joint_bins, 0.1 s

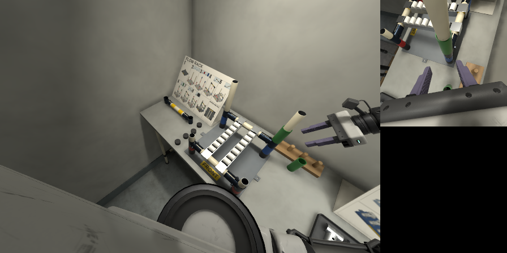R joints 87 96 -85 75 -47 102 -95, 638 -324 223, 1 61 -79, 100 -1 0, 54. Torso joints 683. Base. Camera 243 22 620, 61 19 -77, 29 -96 0

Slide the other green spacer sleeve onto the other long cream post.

123 124 124 117 121 136 111 124 128 128 128 128
